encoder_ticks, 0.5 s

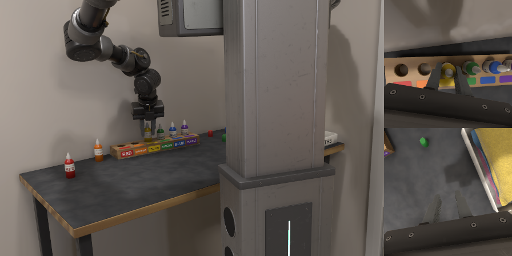R joints 78 32 -115 111 -59 -32 160, 454 -221 128, 21 1 -98, 7 -100 0, 30. L joints 60 17 -90 71 -53 -38 129, 604 135 71, 37 -1 -93, -2 -100 0, 27. Torso joints 872. Base. Camera -845 392 425, 93 -27 -23, -29 -96 -4
2931,2418,739,3311,1375,1682,3868,30,2733,2244,1025,2852,1448,1610,3512,27,872,0,0,2048

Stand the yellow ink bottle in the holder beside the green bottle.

2932,2418,739,3312,1375,1683,3869,30,2726,2238,1016,2832,1470,1617,3496,23,871,0,0,2048
